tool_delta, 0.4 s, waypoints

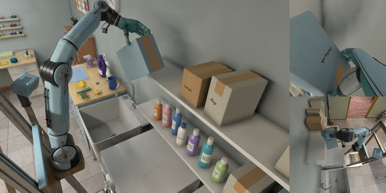R -28 305 930, 53 57 -63, 75 5 66, 96, tips 17 -17 120, 22 113 119, 5 111 123, -12 111 119, -28 105 101. Camera 1247, 0 57 82, 100 0 0

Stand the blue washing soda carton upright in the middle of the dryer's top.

R588467565521501514500t494518503i500489504m499486502r500494502l500500500
